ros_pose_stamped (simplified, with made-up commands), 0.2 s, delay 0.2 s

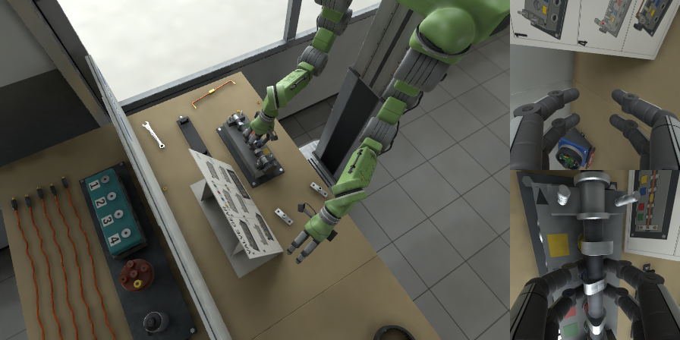R 471 -47 98, 34 0 -94, 94 0 34, 15, tips 18 -16 147, 18 16 147, -18 15 147, -18 -15 147. L 581 419 200, 64 19 -75, -73 -15 -66, 40, tips 18 28 147, 18 -28 147, -18 -27 147, -18 28 146. Base. Camera 820 500 1119, -25 -38 -89, -86 50 3
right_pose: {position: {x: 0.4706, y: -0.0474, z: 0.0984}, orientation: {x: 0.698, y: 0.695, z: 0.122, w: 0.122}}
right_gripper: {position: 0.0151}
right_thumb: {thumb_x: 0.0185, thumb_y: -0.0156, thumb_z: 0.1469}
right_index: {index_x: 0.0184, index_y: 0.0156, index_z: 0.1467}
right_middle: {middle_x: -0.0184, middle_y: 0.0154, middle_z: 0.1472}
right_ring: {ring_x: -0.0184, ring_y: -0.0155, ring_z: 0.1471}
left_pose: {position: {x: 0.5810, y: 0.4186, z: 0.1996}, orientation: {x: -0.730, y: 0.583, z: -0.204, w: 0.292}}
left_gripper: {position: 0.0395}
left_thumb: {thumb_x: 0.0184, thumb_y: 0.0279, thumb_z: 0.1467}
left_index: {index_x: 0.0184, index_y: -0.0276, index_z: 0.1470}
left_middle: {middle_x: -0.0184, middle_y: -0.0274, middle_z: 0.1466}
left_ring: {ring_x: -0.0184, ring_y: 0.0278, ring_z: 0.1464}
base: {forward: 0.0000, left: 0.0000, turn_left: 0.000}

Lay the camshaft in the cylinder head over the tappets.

right_pose: {position: {x: 0.4706, y: -0.0479, z: 0.0990}, orientation: {x: 0.698, y: 0.695, z: 0.121, w: 0.122}}
right_gripper: {position: 0.0211}
right_thumb: {thumb_x: 0.0185, thumb_y: -0.0190, thumb_z: 0.1472}
right_index: {index_x: 0.0184, index_y: 0.0189, index_z: 0.1471}
right_middle: {middle_x: -0.0184, middle_y: 0.0188, middle_z: 0.1476}
right_ring: {ring_x: -0.0184, ring_y: -0.0189, ring_z: 0.1476}
left_pose: {position: {x: 0.5813, y: 0.4189, z: 0.1993}, orientation: {x: -0.730, y: 0.583, z: -0.204, w: 0.292}}
left_gripper: {position: 0.0396}
left_thumb: {thumb_x: 0.0184, thumb_y: 0.0280, thumb_z: 0.1467}
left_index: {index_x: 0.0184, index_y: -0.0277, index_z: 0.1469}
left_middle: {middle_x: -0.0184, middle_y: -0.0270, middle_z: 0.1465}
left_ring: {ring_x: -0.0184, ring_y: 0.0279, ring_z: 0.1463}
